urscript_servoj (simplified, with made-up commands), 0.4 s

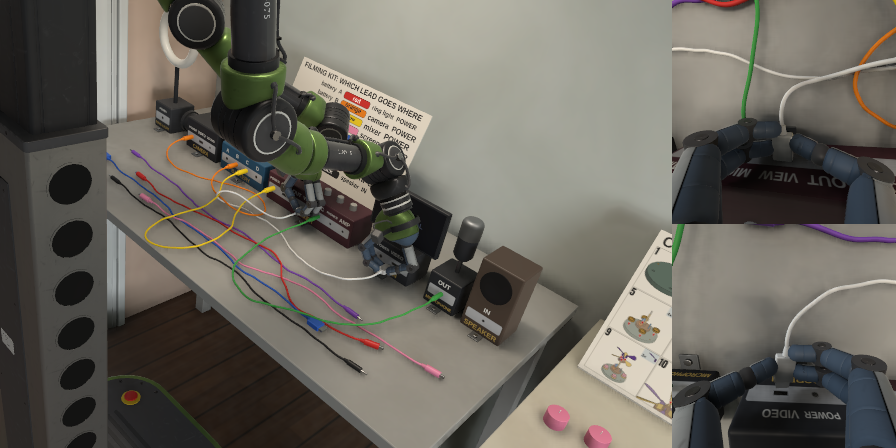R joints 6 0 74 -41 -70 -94, 439 -329 30, -5 1 -100, -16 99 2, 11, tips 0 -15 128, 12 12 130, -12 15 131. L joints -39 28 36 -23 -85 -54, 454 -65 30, -11 -16 -98, 13 98 -17, 10, tips 0 14 127, 12 -11 129, -12 -16 132. Torso joints 816. Base. Camera -491 -863 742, 70 51 -50, 66 -73 18
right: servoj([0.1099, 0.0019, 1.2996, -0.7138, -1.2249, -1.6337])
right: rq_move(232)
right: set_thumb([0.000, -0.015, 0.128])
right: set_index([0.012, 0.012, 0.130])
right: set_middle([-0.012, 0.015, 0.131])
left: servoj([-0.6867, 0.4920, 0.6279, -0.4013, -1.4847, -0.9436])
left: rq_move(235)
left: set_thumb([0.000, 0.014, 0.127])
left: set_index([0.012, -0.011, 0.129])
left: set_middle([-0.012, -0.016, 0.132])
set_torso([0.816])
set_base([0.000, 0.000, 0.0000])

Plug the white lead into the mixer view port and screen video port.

right: servoj([0.2009, 0.0086, 1.3084, -0.5589, -1.1577, -1.7896])
right: rq_move(255)
right: set_thumb([0.000, -0.008, 0.123])
right: set_index([0.012, 0.007, 0.127])
right: set_middle([-0.012, 0.006, 0.126])
left: servoj([-0.6882, 0.4916, 0.6266, -0.4018, -1.4851, -0.9421])
left: rq_move(255)
left: set_thumb([0.000, 0.004, 0.121])
left: set_index([0.012, -0.003, 0.125])
left: set_middle([-0.012, -0.003, 0.125])
set_base([0.000, 0.000, 0.0002])
